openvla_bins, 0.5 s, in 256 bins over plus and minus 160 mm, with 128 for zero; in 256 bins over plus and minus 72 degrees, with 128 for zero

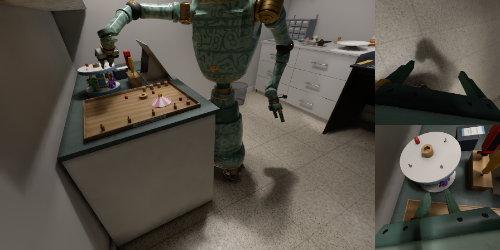R -473 -349 1004, -41 38 82, 72 -42 56, 34. L 664 -48 1243, 39 90 21, -12 28 -95, 110. Base. Camera 1233, -6 -83 -55

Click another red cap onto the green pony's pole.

187 201 130 123 151 137 79 128 128 128 128 128 128 255 128 128 128
